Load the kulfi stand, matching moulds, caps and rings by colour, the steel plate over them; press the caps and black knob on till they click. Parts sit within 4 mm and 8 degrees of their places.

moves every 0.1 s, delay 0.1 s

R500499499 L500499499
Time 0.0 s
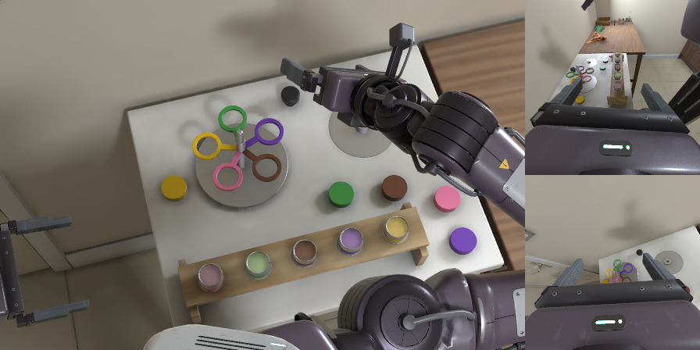C566 R519736397459560568589542517110e607719313 L434758332590532529526512404110e368731233

B496499500
B485495500
B470491500
B457487500
B448485500
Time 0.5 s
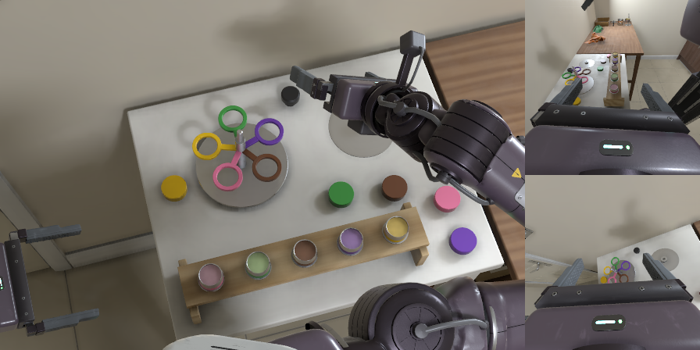C566 R524737392459561568589542517110e612719308 L440758327590532529526511404110e373731229

B445484500
L501500500 B448484501
B455486501
B465490500
B479494500
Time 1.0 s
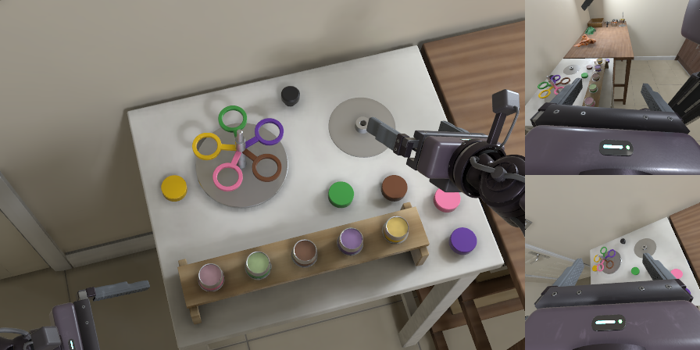C566 R549736373458560568589543517110e634719291 L464758308590532529527512404110e396731211

hold
hold
hold
hold
hold
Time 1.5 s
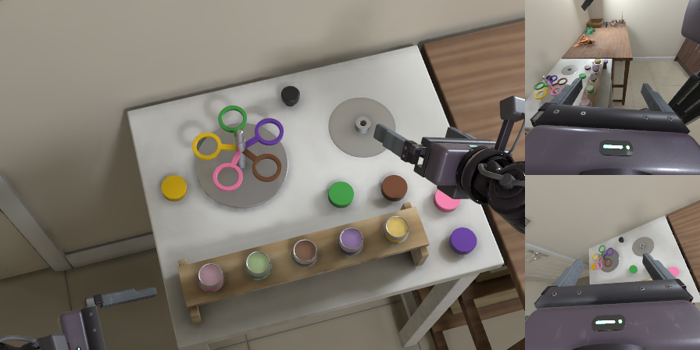C566 R549737372458560568589542517110e639719288 L465758307590532529527512404110e400731207

hold
hold
hold
hold
R499500499
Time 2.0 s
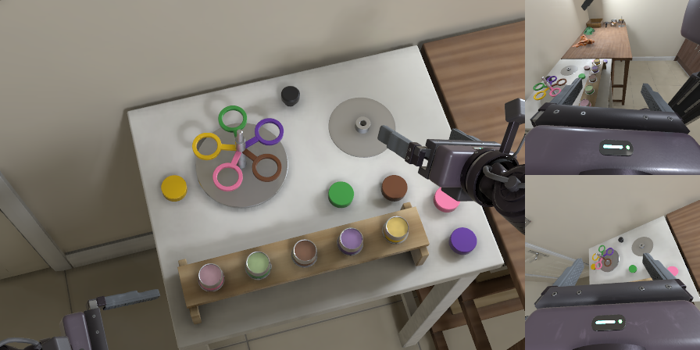C566 R551736371458560568589542517110e639719287 L466758306590532529527512404110e400731207

R503502499500500499460 L499499498
R512510502501500498460 L497499495
R521520507501500496460 L493499492
R529530511502500494461 L489499490
R534537514502500493500e502504474 L485500489
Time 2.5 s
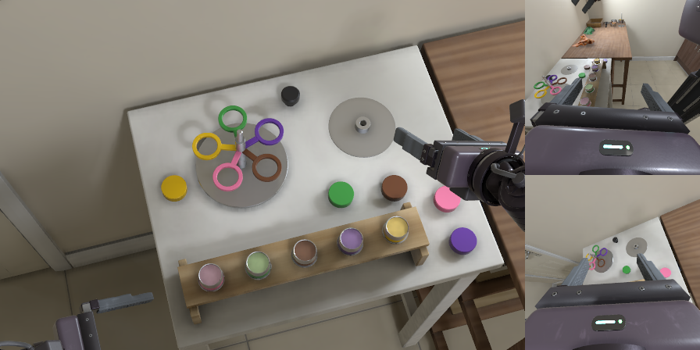C566 R557743374461561569591538518081e639720282 L464758304590532529527512404110e400730205

R534541514502500493500e500504479 L482500487
R531544513502500493500e501502483 L481500486
R527547510502500492500e501501489 L482499486
R523549508503500492500e499500496 L484499488
R519551506502500492500e500500502 L488500490
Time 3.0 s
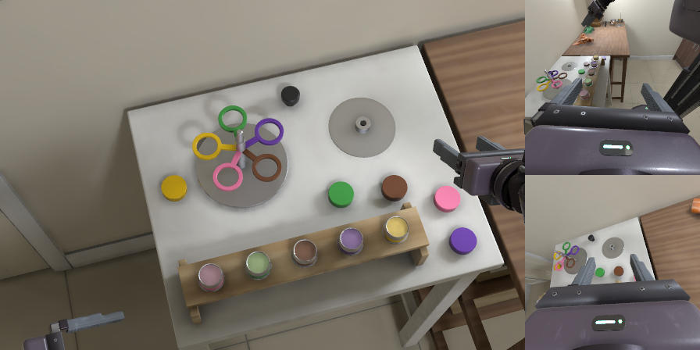C566 R573767381470563571595524519064e640721271 L454758298590532529527512404110e400726199

R515552505502500492500e500499510 L491500492
R510553504502499492500e500501516 L493499495
R507554503502499493500e499503522 L495499496
R505553502503500493500e499494534
R504551500503500493500e496484549 L499500498
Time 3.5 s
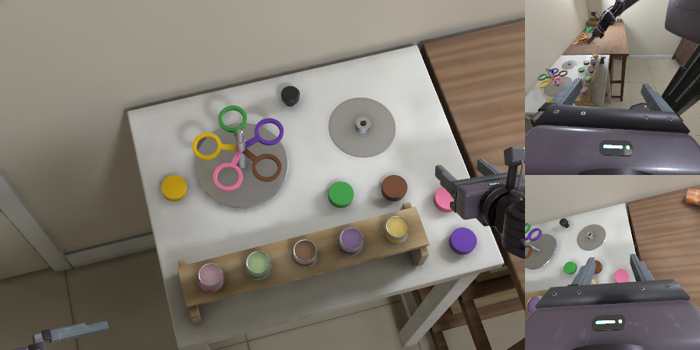C566 R580797384478565573597510520064e640721277 L450758295590532529527512404110e400724196

R502545499502500494500e491483556
R500533499501500495500e487489552
R500520499e489494535
R500509498501500499500
R500502498
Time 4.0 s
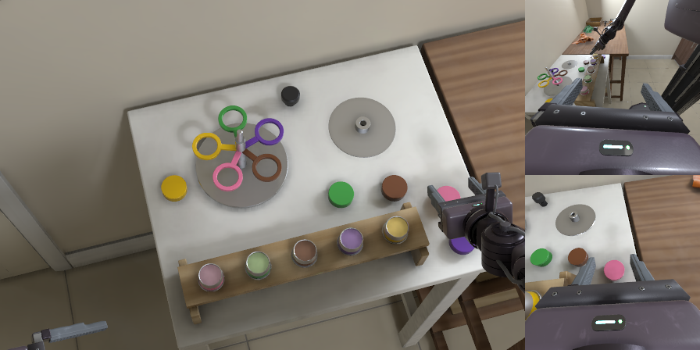C566 R581816384484565575598500521064e635715301 L449758295590532529527512404110e400724196

hold
hold
hold
hold
hold
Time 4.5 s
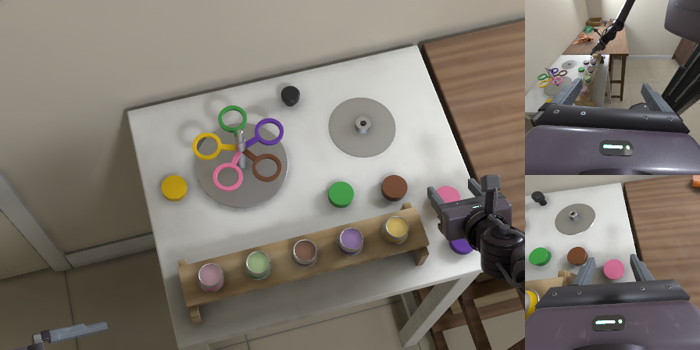C566 R581817384484564575598500521064e635715303 L450758295590532529527512404110e400724196

L500499497
R499498498
hold
hold
hold
R502509499
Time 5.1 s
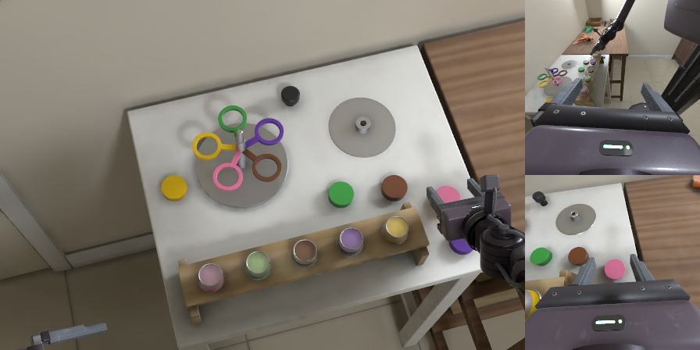C566 R580816384484564575598500521064e635715302 L449758294590532529527512404110e400724196

R503518499e488498527
R502521499e483499533 L501499499
R499518499500500500461
R499510499
R500504498
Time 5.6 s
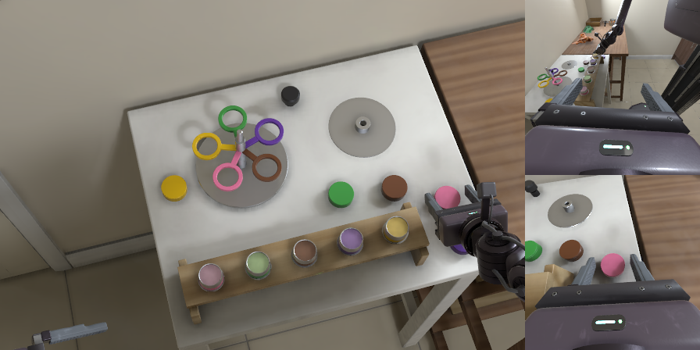C566 R581825384484564575598500521064e629715314 L450758295590532529527512404110e400724196

hold
hold
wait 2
L500500499
hold
hold
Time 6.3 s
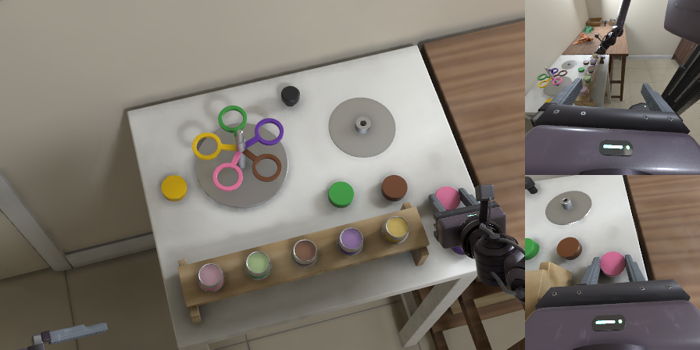C566 R581826384484564575598500521045e628715316 L450758294590532529527512404110e400724196

R499487499e508496489
R497474498500499500500e513489479 Le500500501
R490462494e515483475
R481456490500498500500e512483475 Le500499501
R469457489500497500500
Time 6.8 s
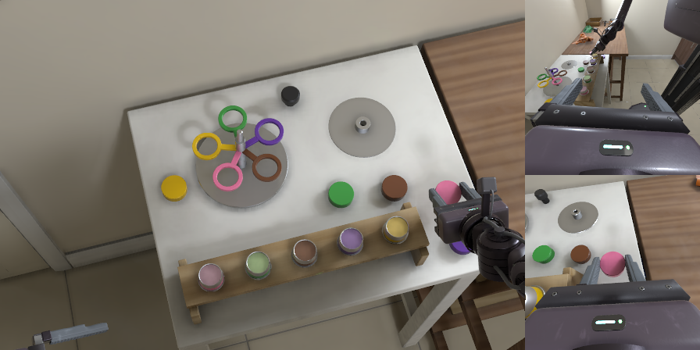C566 R578814382483564575598500522045e632711308 L450758294590532529527512404110e400724196

R463465485500497500500
R458471484501497501500
R456477482500497500500
R453481481500497500500
R452484481500498500500
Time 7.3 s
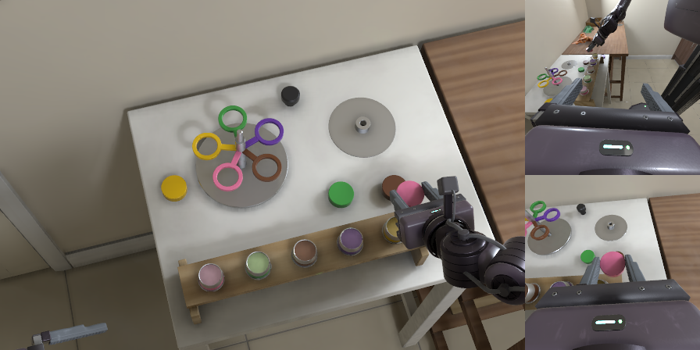C566 R556797374479564574596500527045e634708303 L450758294590532529527512404110e400724196

R451487480500498500500
R451489480500498500500
R451492480500497501500
R452494480
R461496483500498500500
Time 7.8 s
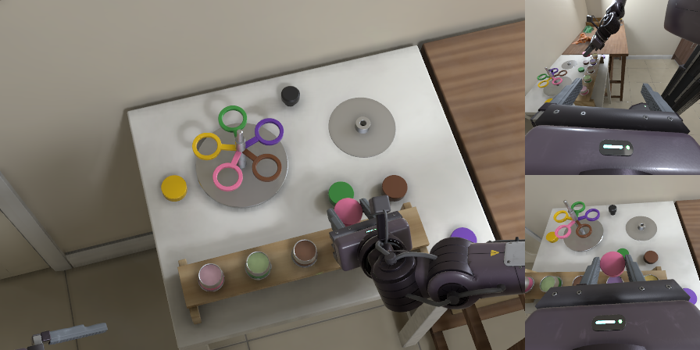C566 R529792364476565572595500532045e625714319 L450758294590532529527512404110e400724196

R469497486
R473498487500499500500
R475499488500499500500e461536520
R478500490500499499500e461546513
R479499491e463557502
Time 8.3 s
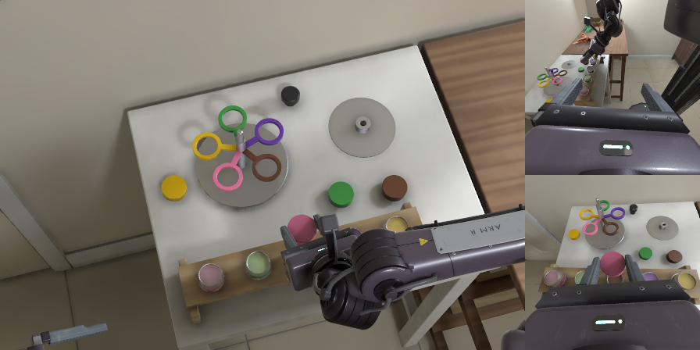C566 R511790356473564572594500535045e606726335 L450758294590532529527512404110e400724196

R478498491500499500500e468565485
R476498490e473573468
R468499486e471569459
R459500481501499500500e465547471
R452501479501498500500e461520494
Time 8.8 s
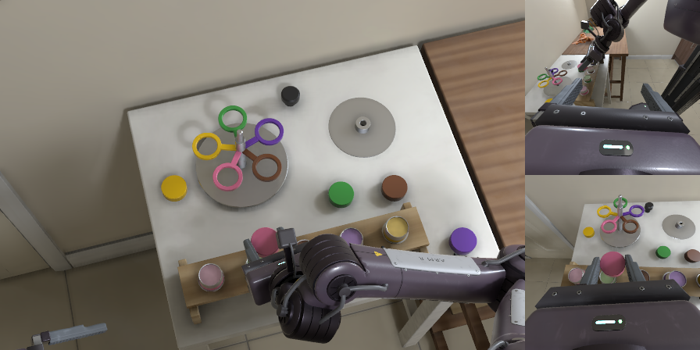C566 R496790350473565571593500536045e589761324 L450758294590532529527512404110e400723196

R452503481501497500500e462501511
R462509485e467491517
R474512489500498501500
R488510494
R498507498
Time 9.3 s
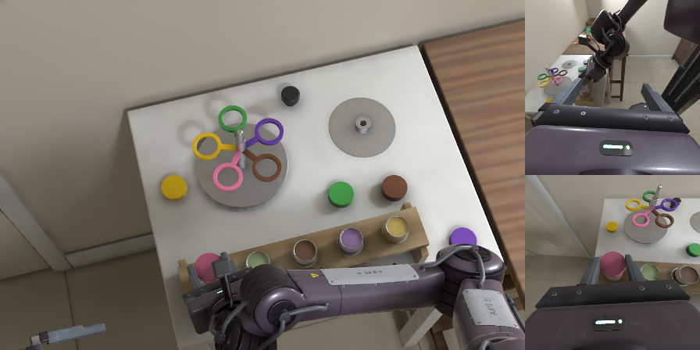C566 R475795342470564571592500539045e571765326 L449758294590532529527512404110e400724196

hold
hold
R501499500
hold
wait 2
R503499500
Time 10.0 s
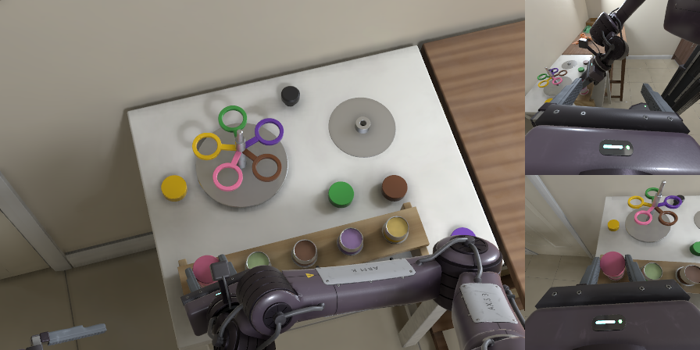C566 R475796342470564571592500539045e570763328 L449758294590532529527512404110e400724196

hold
hold
R502500500
R502506500
R502513500
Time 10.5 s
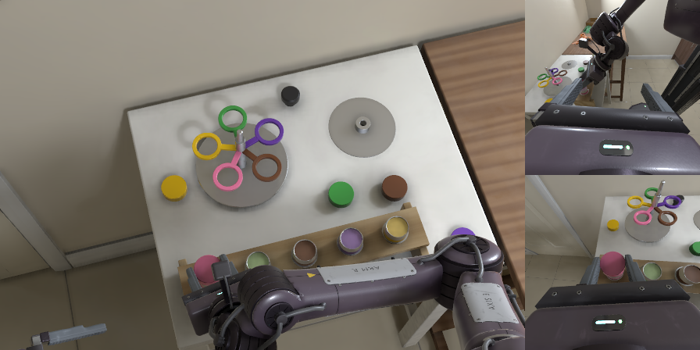C566 R476796342470564571592500539045e570762329 L449758294590532529527512404110e400724196

R502514500
R502511500
R502511499
R502513500
R502513500
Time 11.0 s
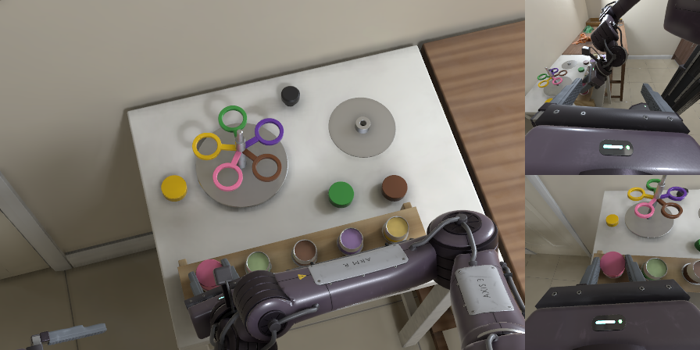C566 R476803342470564571592500539045e567755335 L449758294590532529527512404110e400724196

R504514500499500499500
hold
R504514501
hold
hold
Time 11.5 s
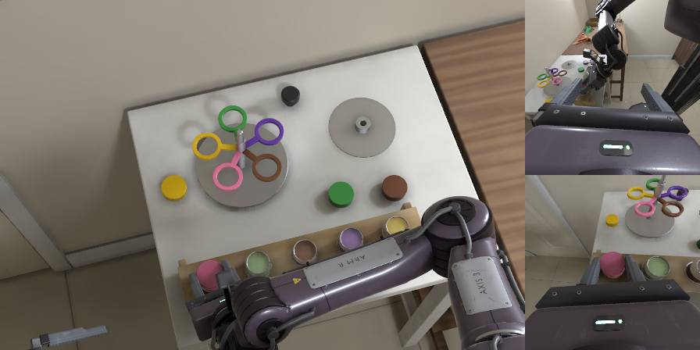C566 R476805342469562572592500539045e565750338 L449758294590532529527512404110e400724196

R502501499497499498500
R501487499
R500466499498498499500e519537472
R501451500500497500500e520537465
R504446506501496501500e511533465
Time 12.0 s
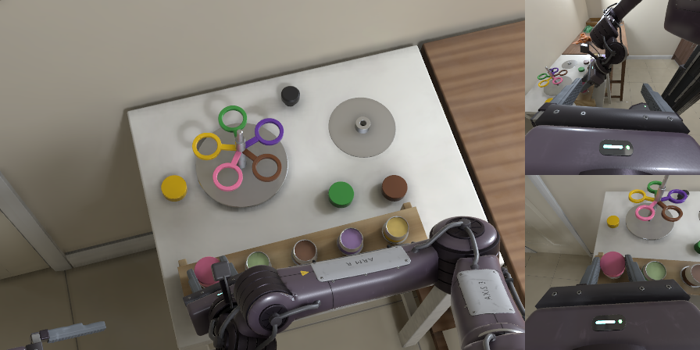C566 R475798343469565569591500541045e570760331 L449758295590532529527512404110e400724196

R504447516501495501500e500529466
R505456530501494500500e494521473
R506466541501494500500e490513483
R507474548501495501500e492503498
R509482549501495501500
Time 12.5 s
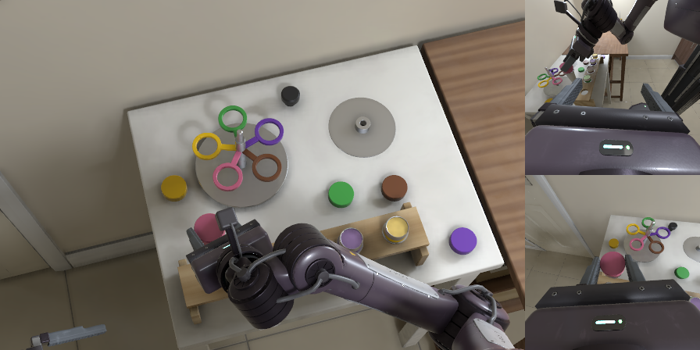C566 R477774355462565566587500550045e571775313 L449758294590532529527512404110e400724196

R509487550501494500500
R509492550500495500500
R508495543500496500500
R506497533501497500500
R504498520501498501500
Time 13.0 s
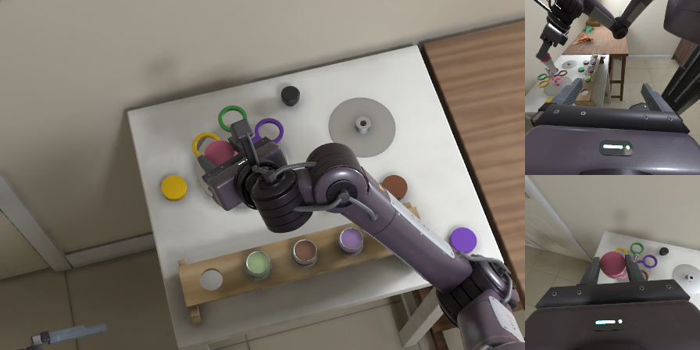C566 R481769382456565562582500558045e575767323 L449758294590532529527512404110e400724195

R503498509
R502499502
R501499500500500500500
R501499499
hold
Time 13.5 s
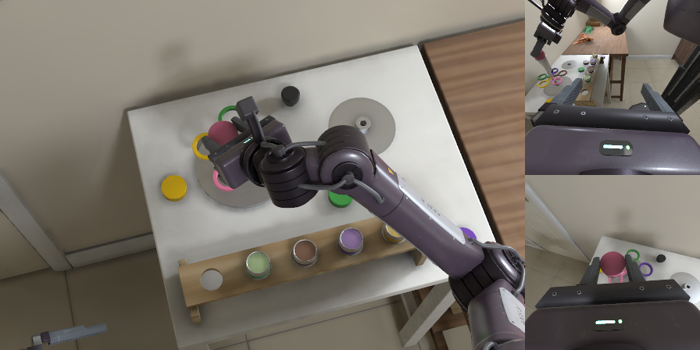C566 R482769388454564562580500559045e578764325 L449758294590532529527512404110e400724195

R501500499
R501510499e505501497
R501521499
R501532499
R502540499
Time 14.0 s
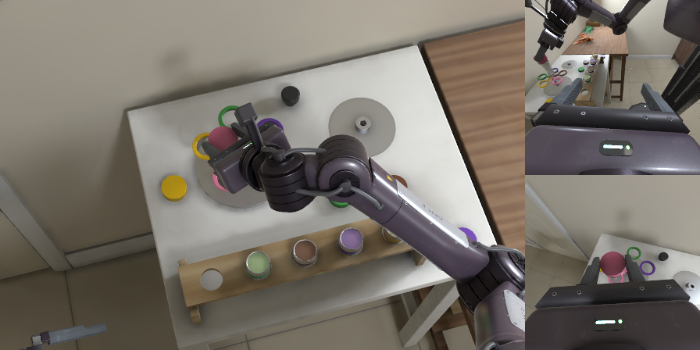C566 R481775388455564562580500559045e581764324 L449758294590532529527512404110e400724195

R502543499
R502543499
R501536499
R501529499
R501520499
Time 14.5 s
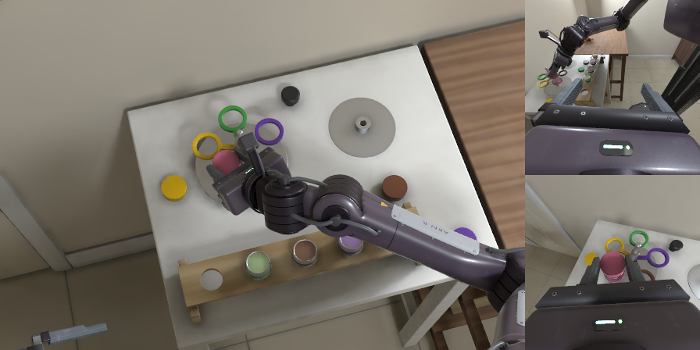C566 R481797388454564562580500559045e591762323 L449758294590532529527512404110e400724195

R501515498500500500513
R501508499
hold
hold
hold
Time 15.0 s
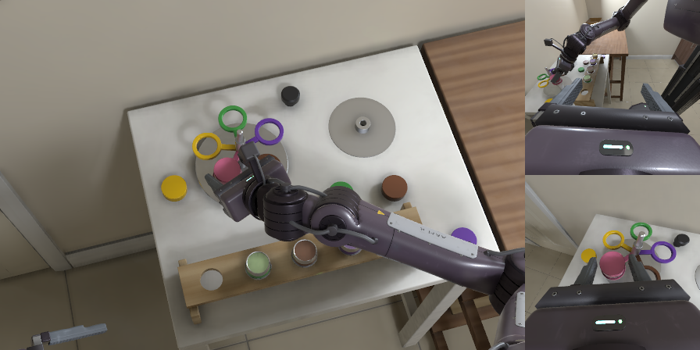C566 R482803388455564562581500559058e591762323 L449758294590532529527512404110e400724195

hold
hold
hold
R500499499
R500499498
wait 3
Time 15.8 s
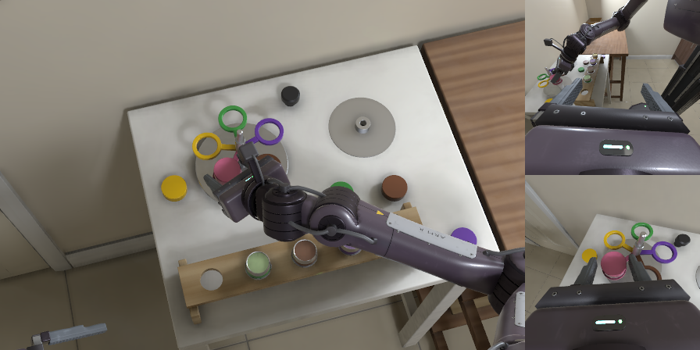C566 R481803387455564562580500559058e591762323 L449758294590532529527512404110e400724196

R503487499500496500500e501500499
R506474500500491500500
R517470500500486500500
R530474499500483500506
R540482499500481500500
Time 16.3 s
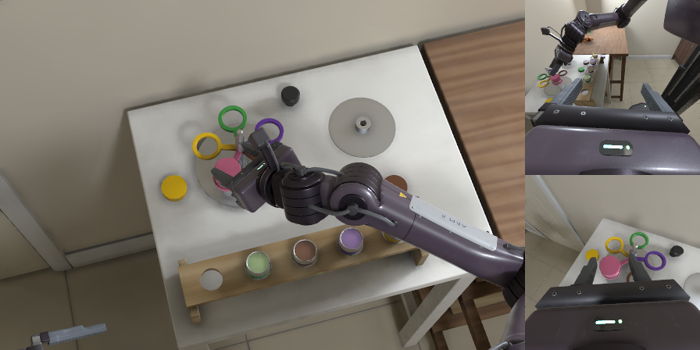C566 R486793387446564554570500571058e596759323 L449758294590532529527512404110e400724195

R546490500500481500500
R551497500499481500500
R553502499499481500500
R554506499500482500500e529458491
R553508499500482500500
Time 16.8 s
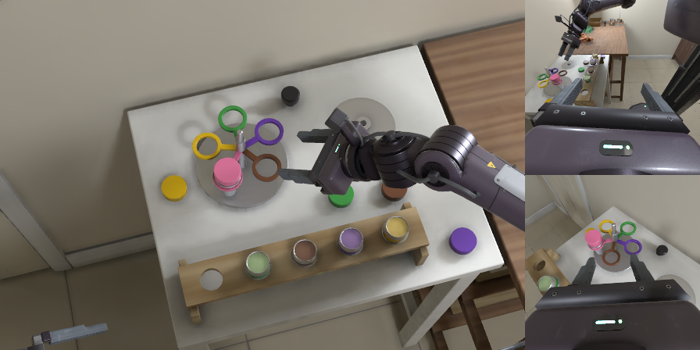C566 R513790388430565531541500591064e618737320 L450758294590532529527512404110e400724196

R552510499500482500500
R552512499500482501500
R552517498500482500500
R550520498500482500500
R539522497500484500500
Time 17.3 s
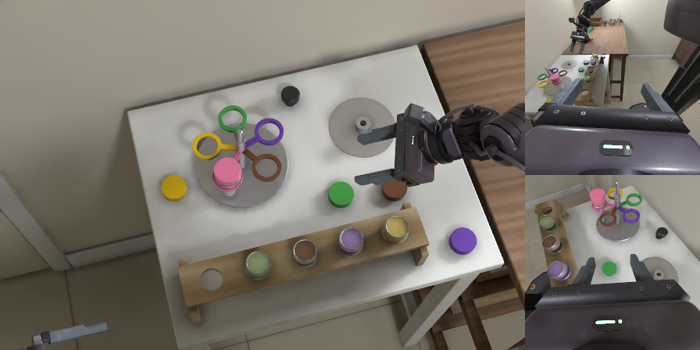C566 R541798388424565507508499600064e625720319 L450758294590532529527512404110e400724196

R528523495499485501500
R521522495499486500500
R511517496500490500500
R503514496500493500500e482505516
R502514496500494499500e484496516
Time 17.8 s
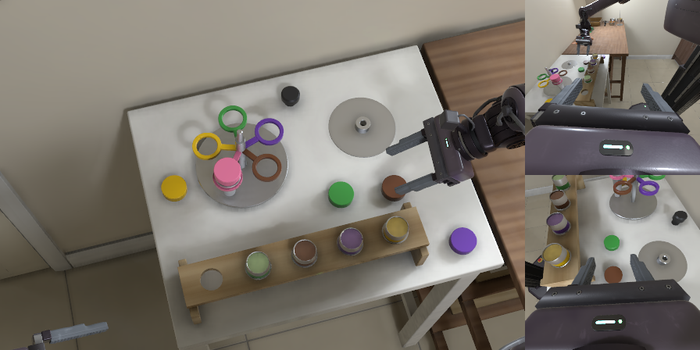C566 R555810388424564489485500599064e616731325 L450758295590532529527512404110e400724196

R504512498500495499500e485493516
R504511498500496500500e487496513
R502510498500496500500e487498510
R500507497e491500507
R500502498e496500503
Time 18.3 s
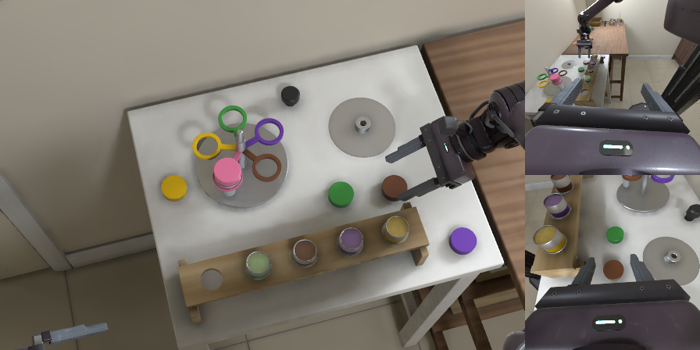C566 R556816388425564482477500597064e609729332 L450758294590532529527512404110e400724196

hold
hold
hold
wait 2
R499499497
hold
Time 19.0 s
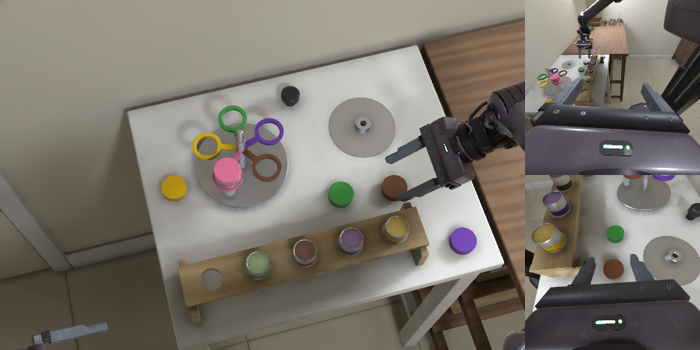C566 R556816388425564482477500597064e609729332 L450758294590532529527512404110e400724196

hold
hold
R500509499
R500519499
R500521499e488508506
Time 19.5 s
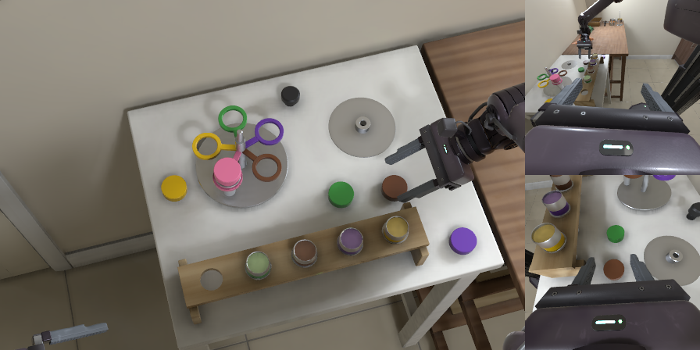C566 R556818387425564482477500597064e609729332 L450758294590532529527512404110e400724196

R500517499501500500461e492506504
R500510499e495503503
hold
R500499498
R500499498
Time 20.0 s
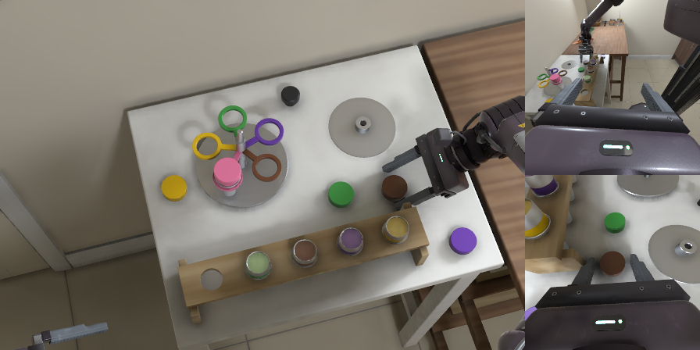C566 R556826388425564482477500597064e605732334 L450758294590532529527512404110e400723196

hold
hold
hold
hold
R499487498500501500500
R499473498500503500500
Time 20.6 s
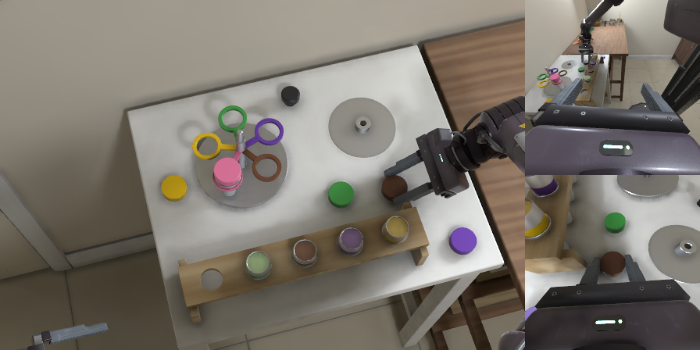C566 R556826388425564482477499597045e605732334 L450758294590532529527512404110e400724196

R499460497500505500500
R496452494500506500500
R493449492500507500500
R489449490500507500500
R483452485500507500500
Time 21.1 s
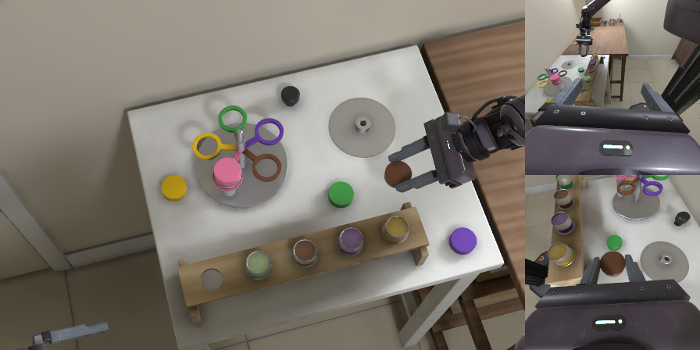C566 R555805386424565490486500599045e620719325 L450758294590532529527512404110e400724196

R477457480500508501500
R471465475500508501500
R467473471500507501500e511488482
R464478468500507501500
R463480468500506501500
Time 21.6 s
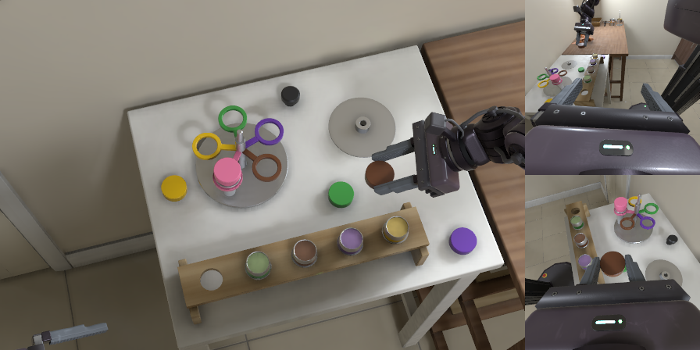C566 R541784375424565501501500600045e630706312 L450758294590532529527512404110e400724196

R464482467499506500500
R464484468500507500500
R464493468500508500500
R466505470500508500500
R475524477500509500500
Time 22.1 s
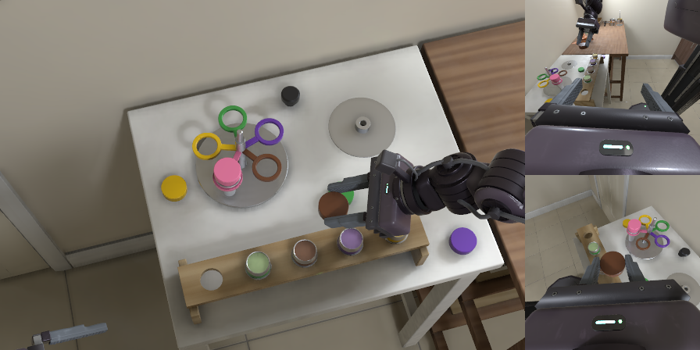C566 R521776358424564511515500599045e632703308 L450758294590532529527512404110e400724196

R485539486500509501500
R493540493500507501500
R498533497500505500500
R501521498
R502510498
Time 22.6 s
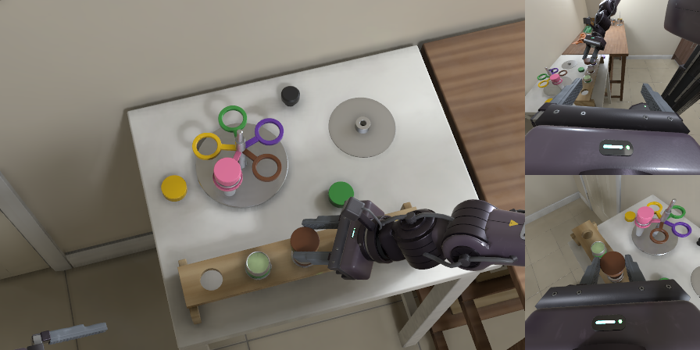C566 R513793351426564521528500596045e627710316 L450758295590532529527512404110e400724196

R501503499
R500501499
R500500499500501500500
hold
hold
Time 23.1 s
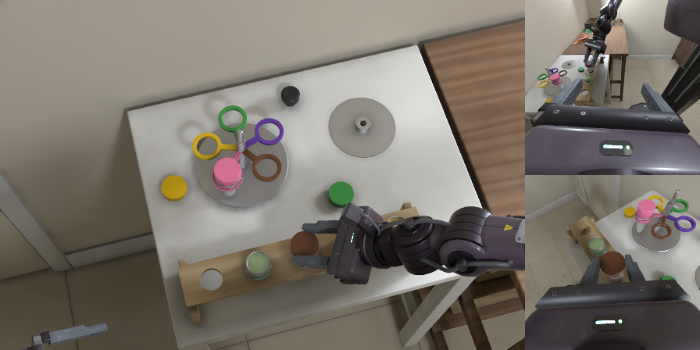C566 R513796351427564522529500596045e626712317 L450758294590532529527512404110e400724196

hold
hold
R501499500
hold
R501499500
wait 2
R501506499
